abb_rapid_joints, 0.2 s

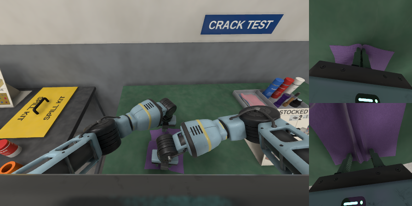R joints 77 19 -112 110 -120 72 105, 278 -44 14, 0 0 -100, -7 -100 0, 53. L joints 65 -9 -77 46 55 -81 -129, 475 -59 14, 0 1 -100, -6 -100 -1, 3. Torso joints 517. Base. Head 0 46. Camera 92 0 643, 70 0 -72, 0 -100 0
T_ROB_R: MoveAbsJ [76.6,18.6,-112.0,110.1,-120.3,71.7,104.5], vmax, fine, tool0;
T_ROB_R: g_MoveTo 52.6;
T_ROB_L: MoveAbsJ [65.3,-9.5,-77.1,45.6,54.5,-80.7,-129.0], vmax, fine, tool0;
T_ROB_L: g_MoveTo 2.9;
Set_torso [516.8];
Set_base [0.0,0.0,0.0];
Set_head [0.1,45.8];

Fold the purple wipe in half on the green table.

T_ROB_R: MoveAbsJ [76.5,18.8,-112.3,110.1,-120.5,71.5,104.0], vmax, fine, tool0;
T_ROB_R: g_MoveTo 61.6;
T_ROB_L: MoveAbsJ [65.4,-9.6,-77.1,45.2,54.5,-80.5,-129.1], vmax, fine, tool0;
T_ROB_L: g_MoveTo 4.8;
Set_head [0.0,45.8];
